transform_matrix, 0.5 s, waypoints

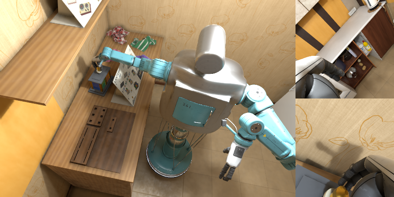R -142 -748 204, -1 1 -100, -27 -96 0, 33, tips 15 22 124, 24 70 125, 6 70 125. L 376 171 473, 0 0 -100, -100 0 0, 96, tips 15 12 123, 21 -106 124, 4 -106 125. Base. Camera 722 -114 1271, -56 -14 -82, -33 94 7
right matrix: 0.962 -0.272 -0.007 -0.142 -0.272 -0.962 0.006 -0.748 -0.009 -0.004 -1.000 0.204; gripper: 0.033; thumb: 0.015 0.022 0.124; index: 0.024 0.070 0.125; middle: 0.006 0.070 0.125
left matrix: 0.001 -1.000 0.000 0.376 -1.000 -0.001 -0.001 0.171 0.001 0.000 -1.000 0.473; gripper: 0.096; thumb: 0.015 0.012 0.123; index: 0.021 -0.106 0.124; middle: 0.004 -0.106 0.125
base: 0.000 0.000 0.000

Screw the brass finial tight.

right matrix: 0.763 0.646 -0.006 -0.144 0.646 -0.763 0.004 -0.748 -0.002 -0.007 -1.000 0.204; thumb: 0.014 0.022 0.124; index: 0.024 0.071 0.125; middle: 0.006 0.071 0.125
left matrix: 0.000 -1.000 0.000 0.376 -1.000 0.000 0.000 0.171 0.000 0.000 -1.000 0.473
